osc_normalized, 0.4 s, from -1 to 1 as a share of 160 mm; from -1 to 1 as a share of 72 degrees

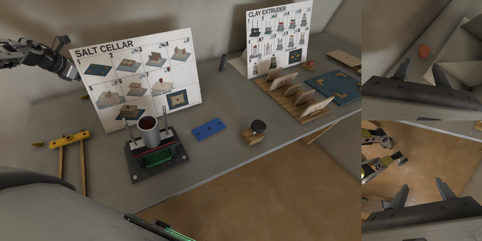R 299 -300 290, 0 0 -100, 92 -39 0, 70. L 496 557 110, 60 -22 -77, -35 -94 -1, 56. Base. Head 20 52. Camera 111 26 509, 58 21 -79, 34 -94 0

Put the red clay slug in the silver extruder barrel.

[0.000, 0.000, 0.000, 0.000, 0.000, 0.000, -0.28, 0.268, -0.113, -0.149, -0.007, -0.003, 0.009, -0.02, 0.000, 0.000, 0.000, 0.000, 0.000]
